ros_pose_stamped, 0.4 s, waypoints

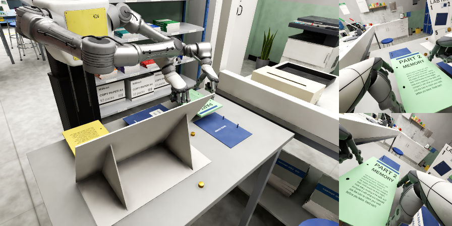R 605 101 62, 4 6 -100, 95 -30 2, 70, tips 9 -10 132, 17 107 136, 7 47 81, -11 43 72. L 641 252 61, -9 -38 -92, -98 19 2, 74, tips 9 10 133, 17 -113 133, 6 -47 81, -11 -43 71. Base. Camera 1054 -636 565, -48 69 -55, 81 59 4
right_pose: {position: {x: 0.6054, y: 0.1010, z: 0.0616}, orientation: {x: -0.806, y: -0.590, z: -0.034, w: 0.013}}
right_gripper: {position: 0.0703}
right_thumb: {thumb_x: 0.0089, thumb_y: -0.0096, thumb_z: 0.1324}
right_index: {index_x: 0.0167, index_y: 0.1066, index_z: 0.1356}
right_middle: {middle_x: 0.0065, middle_y: 0.0472, middle_z: 0.0806}
right_ring: {ring_x: -0.0109, ring_y: 0.0434, ring_z: 0.0715}
left_pose: {position: {x: 0.6405, y: 0.2522, z: 0.0615}, orientation: {x: 0.624, y: -0.755, z: 0.121, w: 0.160}}
left_gripper: {position: 0.0736}
left_thumb: {thumb_x: 0.0088, thumb_y: 0.0096, thumb_z: 0.1328}
left_index: {index_x: 0.0166, index_y: -0.1131, index_z: 0.1334}
left_middle: {middle_x: 0.0065, middle_y: -0.0472, middle_z: 0.0806}
left_ring: {ring_x: -0.0109, ring_y: -0.0434, ring_z: 0.0715}
base: {forward: 0.0000, left: 0.0000, turn_left: 0.000}

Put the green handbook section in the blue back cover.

right_pose: {position: {x: 0.6687, y: 0.0703, z: 0.0606}, orientation: {x: -0.807, y: -0.589, z: -0.038, w: 0.016}}
right_gripper: {position: 0.0551}
right_thumb: {thumb_x: 0.0096, thumb_y: -0.0063, thumb_z: 0.1330}
right_index: {index_x: 0.0208, index_y: 0.0984, index_z: 0.1376}
right_middle: {middle_x: 0.0063, middle_y: 0.0469, middle_z: 0.0811}
right_ring: {ring_x: -0.0103, ring_y: 0.0431, ring_z: 0.0713}
left_pose: {position: {x: 0.7042, y: 0.2113, z: 0.0604}, orientation: {x: 0.623, y: -0.756, z: 0.130, w: 0.157}}
left_gripper: {position: 0.0583}
left_thumb: {thumb_x: 0.0097, thumb_y: 0.0053, thumb_z: 0.1339}
left_index: {index_x: 0.0205, index_y: -0.1010, index_z: 0.1367}
left_middle: {middle_x: 0.0062, middle_y: -0.0469, middle_z: 0.0811}
left_ring: {ring_x: -0.0103, ring_y: -0.0432, ring_z: 0.0713}
base: {forward: -0.0002, left: 0.0000, turn_left: 0.000}
